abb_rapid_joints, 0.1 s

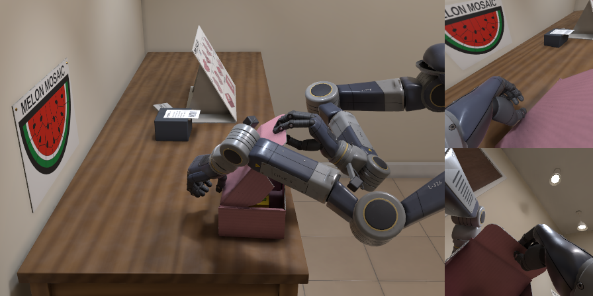R joints 6 78 -109 102 -43 -115 91, 521 -4 997, 97 -20 -11, 11 1 99, 0, tips 15 44 121, 19 56 125, 4 57 124, -12 59 122, -27 64 110. L joints 9 74 -47 46 70 -67 2, 677 -7 856, -15 -38 -91, -88 47 -5, 14, tips 15 -33 124, 21 -62 125, 4 -62 125, -13 -63 122, -27 -65 109. Torso joints 417. Base. Camera 643 1076 1464, 1 -91 -42, -100 -1 -1
T_ROB_R: MoveAbsJ [6.3,78.4,-108.9,102.2,-43.2,-115.3,91.5], vmax, fine, tool0;
T_ROB_R: g_MoveTo 0.0;
T_ROB_R: Set_thumb [15.2,44.3,121.3];
T_ROB_R: Set_index [19.1,55.9,124.8];
T_ROB_R: Set_middle [3.9,57.3,124.2];
T_ROB_R: Set_ring [-12.2,58.5,121.8];
T_ROB_R: Set_little [-27.3,64.0,109.5];
T_ROB_L: MoveAbsJ [8.6,73.6,-46.7,45.8,70.1,-66.6,1.9], vmax, fine, tool0;
T_ROB_L: g_MoveTo 14.5;
T_ROB_L: Set_thumb [15.1,-32.8,124.2];
T_ROB_L: Set_index [21.2,-62.4,125.4];
T_ROB_L: Set_middle [4.0,-62.1,125.1];
T_ROB_L: Set_ring [-12.8,-62.6,121.5];
T_ROB_L: Set_little [-27.5,-64.8,109.2];
Set_torso [416.8];
Set_base [0.0,0.0,0.0];

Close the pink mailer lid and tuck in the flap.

T_ROB_R: MoveAbsJ [6.2,74.4,-109.6,99.8,-49.2,-115.6,91.7], vmax, fine, tool0;
T_ROB_R: Set_thumb [18.9,66.1,109.9];
T_ROB_R: Set_index [19.6,41.0,117.6];
T_ROB_R: Set_middle [4.3,52.0,121.6];
T_ROB_R: Set_ring [-11.6,54.0,119.9];
T_ROB_R: Set_little [-27.1,59.8,109.0];
T_ROB_L: MoveAbsJ [8.5,73.5,-46.7,45.8,70.1,-66.5,1.8], vmax, fine, tool0;
T_ROB_L: g_MoveTo 16.1;
T_ROB_L: Set_thumb [15.0,-31.2,125.0];
T_ROB_L: Set_index [21.2,-62.5,125.4];
T_ROB_L: Set_middle [4.0,-62.1,125.2];
T_ROB_L: Set_ring [-12.8,-62.6,121.6];
T_ROB_L: Set_little [-27.5,-65.3,109.2];
Set_base [0.2,-0.1,0.0];
